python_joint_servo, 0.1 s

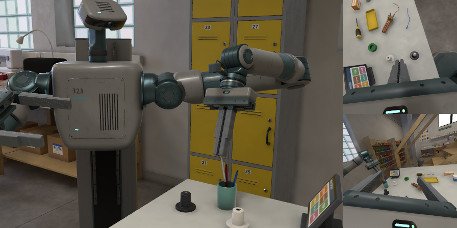R joints 46 24 -16 118 -87 66 4, 575 -18 265, 18 98 -7, 91 -19 -36, 128. L joints -10 97 31 139 -82 72 14, 446 358 156, 42 -23 -88, -63 -77 -10, 5. Torso joints 546. Camera 1311 191 427, -98 5 -20, 5 100 1
right.servo_j([0.811, 0.413, -0.283, 2.055, -1.518, 1.150, 0.064])
right.gripper.move(0.128)
left.servo_j([-0.178, 1.700, 0.543, 2.423, -1.423, 1.256, 0.238])
left.gripper.move(0.005)
torso.move(0.546)

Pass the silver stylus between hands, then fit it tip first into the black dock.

right.servo_j([0.812, 0.413, -0.284, 2.054, -1.519, 1.150, 0.065])
left.servo_j([-0.163, 1.748, 0.579, 2.344, -1.283, 1.239, 0.248])
left.gripper.move(0.000)
